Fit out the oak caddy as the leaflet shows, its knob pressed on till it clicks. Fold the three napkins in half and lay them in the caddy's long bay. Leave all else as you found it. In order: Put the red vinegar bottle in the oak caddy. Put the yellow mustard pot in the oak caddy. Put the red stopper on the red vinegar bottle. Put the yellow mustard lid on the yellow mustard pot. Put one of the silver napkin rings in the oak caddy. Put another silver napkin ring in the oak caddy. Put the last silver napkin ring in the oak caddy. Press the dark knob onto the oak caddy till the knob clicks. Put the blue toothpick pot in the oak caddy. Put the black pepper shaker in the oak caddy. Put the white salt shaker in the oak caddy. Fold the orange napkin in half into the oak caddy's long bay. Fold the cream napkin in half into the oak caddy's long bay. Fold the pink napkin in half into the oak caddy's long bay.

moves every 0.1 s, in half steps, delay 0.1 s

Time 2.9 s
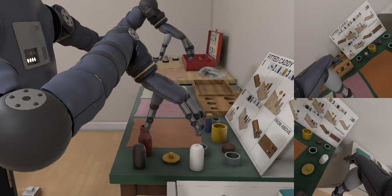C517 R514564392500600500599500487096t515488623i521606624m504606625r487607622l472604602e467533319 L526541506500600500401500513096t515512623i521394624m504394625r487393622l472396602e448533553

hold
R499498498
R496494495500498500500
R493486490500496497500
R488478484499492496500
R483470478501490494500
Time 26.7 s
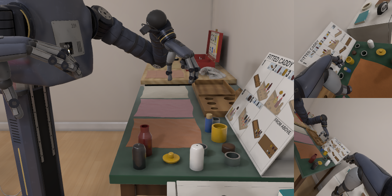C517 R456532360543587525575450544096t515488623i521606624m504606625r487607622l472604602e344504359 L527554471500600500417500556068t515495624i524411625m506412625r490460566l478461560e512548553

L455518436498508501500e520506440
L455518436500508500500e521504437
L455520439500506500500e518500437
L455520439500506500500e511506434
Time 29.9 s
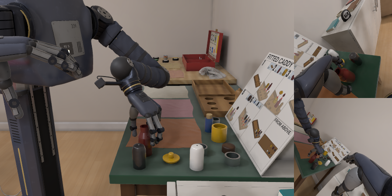C517 R456532360543587525575450544096t515488623i521606624m504606625r487607622l472604602e344504359 L496588430499600500427500568068t515495624i524411625m506412625r490460566l478461560e510562518

Lt500495500i500506500m500505500
hold
Lt500495500i500506500m500505500
L500502500t500496500i500506500m501505500
Lt500496500i500506500m501505500
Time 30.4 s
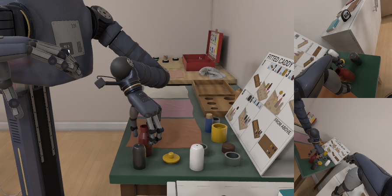C517 R456532360543587525575450544096t515488623i521606624m504606625r487607622l472604602e344504359 L496588430499600500427500568058t515490624i524418625m506417625r490460566l478461560e510562518

Lt500496500i500505500m500505500
Lt500496500i500505500m500505500
Lt500496500i500504500m500505500
Lt500496500i500504500m500505500
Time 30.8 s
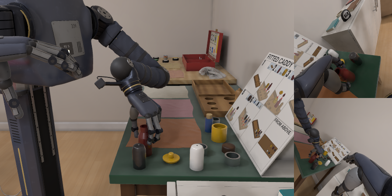C517 R456532360543587525575450544096t515488623i521606624m504606625r487607622l472604602e344504359 L496588430499600500427500568046t515485624i524425625m506424625r490460566l478461560e510562518

Lt500496500i500504500m500505500
Lt500496500i500504500m500500499
Lt500496500i500504500m500499500
Lt500498499i500500501m500502499
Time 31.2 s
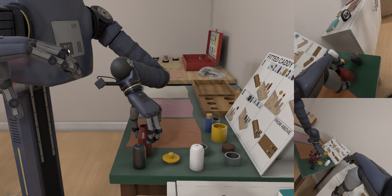C517 R456532360543587525575450544096t515488623i521606624m504606625r487607622l472604602e344504359 L496588430499600500427500568039t515481625i524428625m506426625r490460566l478461560e510562518

Lt500492498i500503499m500506499r500500498l501500499
Lt500491499i499505499m500507499r500500497l501500497
Lt501490499i499506499
Lt501489499r500500497l501500497
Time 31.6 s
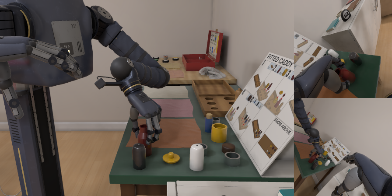C517 R456532360543587525575450544096t515488623i521606624m504606625r487607622l472604602e344504359 L496588430499600500427500568037t515480624i524428625m507427625r490460564l479461558e510562518

Lt501488498i499507499m500508498r500500497l501500497
hold
Lr500500497l500500498
Ll500500498
L498496501
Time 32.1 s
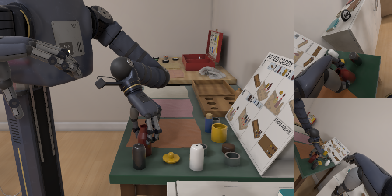C517 R456532360543587525575450544096t515488623i521606624m504606625r487607622l472604602e344504359 L496588430499600500427500568036t515480624i523429626m507428625r490460560l479461554e510562518

L498492501t501487497r500499498l500499498
L500482500
L502470499
L502456499r500499499l500499499
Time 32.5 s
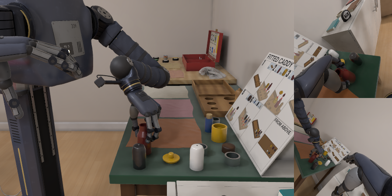C517 R456532360543587525575450544096t515488623i521606624m504606625r487607622l472604602e344504359 L496587430499600500427500568036t515480624i523429626m507428625r490460558l479460552e510562518

L500444500t501486497i499507498
L505436506500498500500t501484497i499508498m499508498r499499499l500499499e519476479
L512432516t501483496i499509498m499509497r499499499e522470489
L525444534500494500500l500499500e520476513
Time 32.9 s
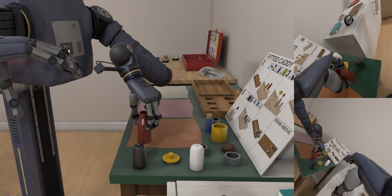C517 R456532360543587525575450544096t515488623i521606624m504606625r487607622l472604602e344504359 L496576430499600500426500567036t515480624i523429625m506428625r490459557l478459551e513559514

L539468553500488500500r500498499e515484544
L549488563500486500500
L552494566500486500500
L549496566500488500500
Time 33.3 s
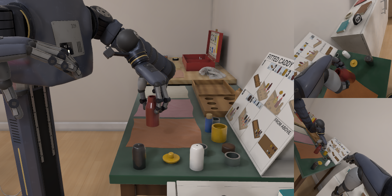C517 R456532360543587525575450544096t515488623i521606624m504606625r487607622l472604602e344504359 L504568440499600499422500562036t515480624i523429625m506428625r490457556l478458551e516555522

L549496566502488499500
L549496566502486499500
L549496566500486500500
L552496566500486500500e489470583
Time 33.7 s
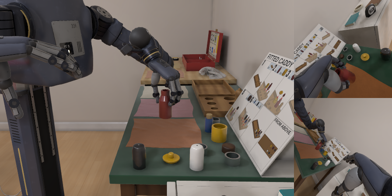C517 R456532360543587525575450544096t515488623i521606624m504606625r487607622l472604602e344504359 L515567454500600500416500554036t515480624i523429625m506428625r490457556l478458551e515552539

L552498566502486499500
L549496566502486499500
L549496566500486500500
L549496566500488500500
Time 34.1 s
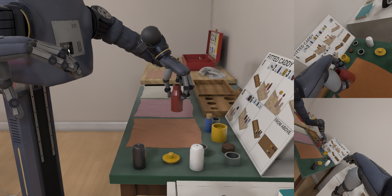C517 R456532361543587525575450544096t515488623i521606624m504606625r487607622l472604602e344504359 L525567469500600500411500545036t515480624i523429625m506428625r490457556l478458551e512546556

L549496566500488500500
L550496565500486500500
L550496565500486500500
L550496567500486500500
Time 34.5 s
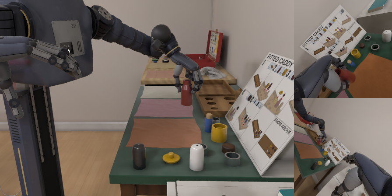C517 R456532361543587525575450544096t515488623i521606624m504606625r487607622l472604602e344504359 L536566483500600500407500536036t515480624i523429625m506428625r490457556l478458551e506537571

L550496567502486499500
L549496566502486499500
L549496566500486500500
L550496565500488500500
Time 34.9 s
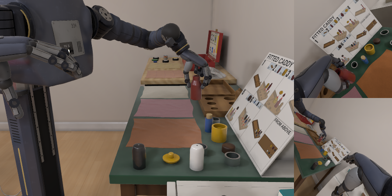C517 R456532361543587525575450544096t515488623i521606624m504606625r487607622l472604602e344504359 L547565497500600500404500527036t515480624i523429625m506428625r490457556l478458551e500528581

L554496562499488498500
L557498560500486500500
L560500555500486500500
L566502548502488499500
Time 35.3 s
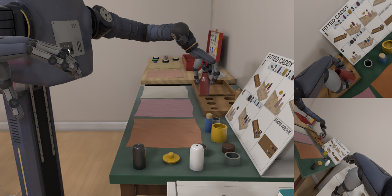C517 R456532361543587525575450544096t515488623i521606624m504606625r487607622l472604602e344504359 L558565511500600500401500517036t515480624i523429625m506428625r490457556l478458551e495520587

L569506543502490499500
L573506535500492500500e515516486
L576508528499494498500e522520479
L576508526500494497500
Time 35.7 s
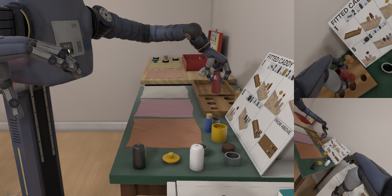C517 R456532361543587525575450544096t515488623i521606624m504606625r487607622l472604602e344504359 L573566520499600500400499510036t515480624i523429625m506428625r490457556l478458551e497522585

L577510523502494499500
L566518518502494499500
L548532514
L529540509
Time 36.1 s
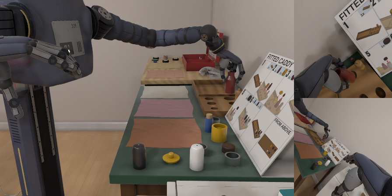C517 R456532361543587525575450544096t515488623i521606624m504606625r487607622l472604602e344504359 L589569526499600500400499505036t515480624i523429625m506428625r490457556l478458551e503528579

L511540504
L500532500
L499520498
L500510500500498500500t500483497
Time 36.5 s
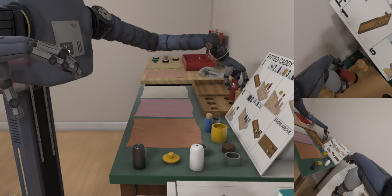C517 R456532361543587525575450544096t515488623i521606624m504606625r487607622l472604602e344504359 L593578527500600500400500505036t515480624i523429625m506428625r490457556l478458551e503531576

hold
hold
hold
hold
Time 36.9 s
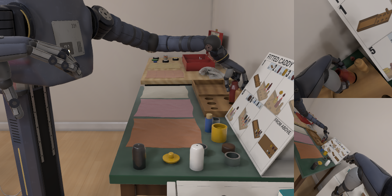C517 R456532361543587525575450544096t515488623i521606624m504606625r487607622l472604602e344504359 L593579527500600500400500504036t514480624i523430625m506428625r490457556l478458551e503532576

hold
hold
hold
L499498498
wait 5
L500502497
L500504497
L500506497
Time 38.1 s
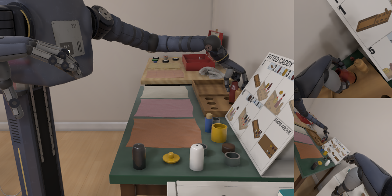C517 R456532361543587525575450544096t515488623i521606624m504606625r487607622l472604602e344504359 L593579526500600500400500504036t514480624i523430625m506428625r490457556l478458551e504532576

L500506497
L500508497
L499508498
L500510500
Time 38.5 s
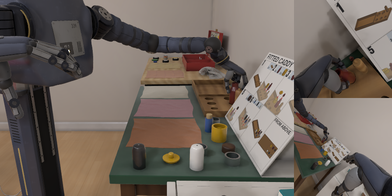C517 R456532361543587525575450544096t515488623i521606624m504606625r487607622l472604602e344504359 L593581526500600500400500504036t514480624i523430625m506428625r490457556l478458551e504533575

L500508500
L500508500
L500508500
L500510500
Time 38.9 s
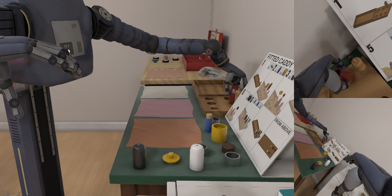C517 R456532361543587525575450544096t515488623i521606624m504606625r487607622l472604602e344504359 L593583526500600500400500504036t514480624i523430625m506428625r490457556l478458551e504534575

L498510501
L498508501
L500506500
L500504500t502483497
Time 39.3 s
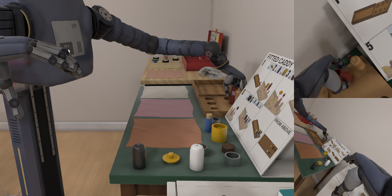C517 R456532361543587525575450544096t515488623i521606624m504606625r487607622l472604602e344504359 L593586526500600500400500504036t514480624i523430625m506428625r490457556l478458551e503535575

L500502500
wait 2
L498504501t501491499i499505499m500504499
Lt499500500i500501500m500501500
Lt500501500i500498500m500499500
Lt500503500i500497500m500497500
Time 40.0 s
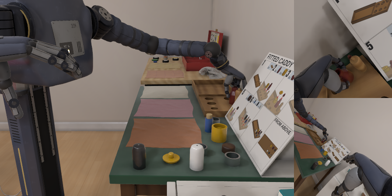C517 R456532360543587525575450544096t515488623i521606624m504606625r487607622l472604602e344504359 L593586526500600500400500504038t514481625i523429625m506428626r490457556l478458551e503535575

Lt500503500i500496500m500496500
Lt500507500i500492500m500492500r500501502l500501501
Lt500514500i500485500m500485500r500504503l500500503
Li500486500r500501505l500501503
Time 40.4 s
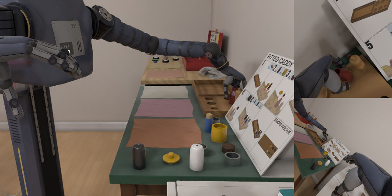C517 R456532361543587525575450544096t515488623i521606624m504606625r487607622l472604602e344504359 L593586526500600500400500504050t514486625i524422625m506421626r490458557l478459551e503535575

Lr500501503l501502506
Lt501502500r500499505
Lr500501505l500500503
Ll500500502
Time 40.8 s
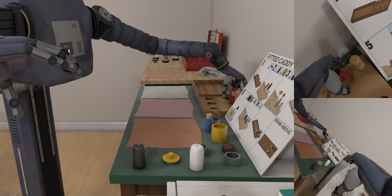C517 R456532361543587525575450544096t515488623i521606624m504606625r487607622l472604602e344504359 L593586526500600500400500504071t515496625i524410625m506410625r490459562l478461557e503535575

Lr500500502
Lr500500501
Lr500500501
L500498500l501501501
L500492500
L500484500
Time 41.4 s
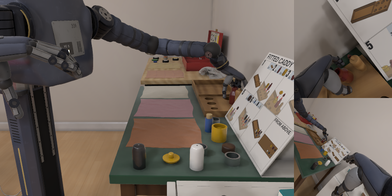C517 R456532361543587525575450544096t515488623i521606624m504606625r487607622l472604602e344504359 L593586526500600500400500504071t515496625i524410625m506410625r490460566l479461559e503535575

L500474500
L499462498
L499450498
L500438500
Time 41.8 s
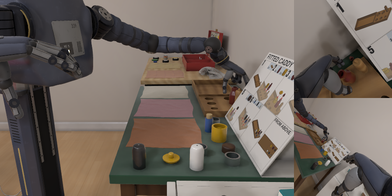C517 R456532361543587525575450544096t515488623i521606624m504606625r487607622l472604602e344504359 L593580526500600500400500504071t515496625i524410625m506410625r490460566l479461560e504533575

L500430500
L488432491500502500500
L469446475500504500500
L453466463500504500500
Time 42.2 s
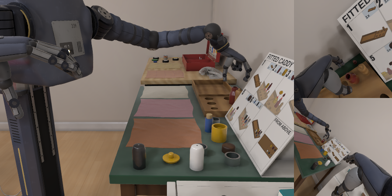C517 R456532361543587525575450544096t515488623i521606624m504606625r487607622l472604602e344504359 L591566525500600500400500505071t515496625i524410625m506410625r490460566l479461560e505529576

L442484456498504501500
L438496454500506503500e493492510
L439500451501506502500e498494504
L442500448500506500500
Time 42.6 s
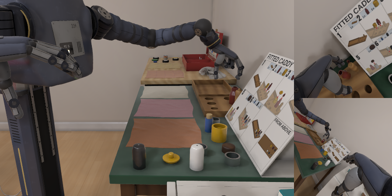C517 R456532361543587525575450544096t515488623i521606624m504606625r487607622l472604602e344504359 L579562515500600500400500509071t515496625i524410625m506410625r490460566l479461560e503527578

L444502444498506501500
L449504438498506501500
L459508431500506500500
L469512428501506502500
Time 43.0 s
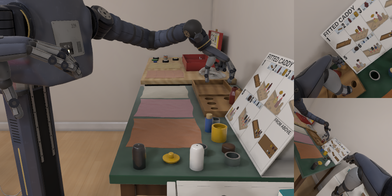C517 R456532361543587525575450544096t515488623i521606624m504606625r487607622l472604602e344504359 L568563502500600500401500513071t515496625i524410625m506410625r490460566l479461560e504529577

L475514426501508502500
L481514424500508500500
L486516424500506500500
L488516424500506500500
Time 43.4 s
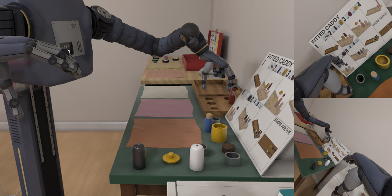C517 R456532361543587525575450544096t515488623i521606624m504606625r487607622l472604602e344504359 L563566486500600500402500518071t515496625i524410625m506410625r490460566l479461560e510537566

L490516423500506500500
L490516423500506500500
L490516423500506500500e521518437
L488518424500506500500e516516438
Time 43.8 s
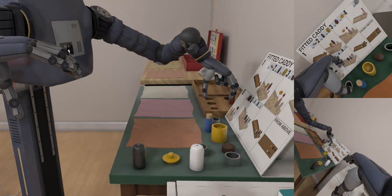C517 R456532360543587525575450544096t515488623i521606624m504606625r487607622l472604602e344504359 L561569470500600500403500522071t515496625i524410625m506410625r490460566l479461560e515544552

L490520426499506498500e512516439
L490530433
L492546446498504501500
L494558465
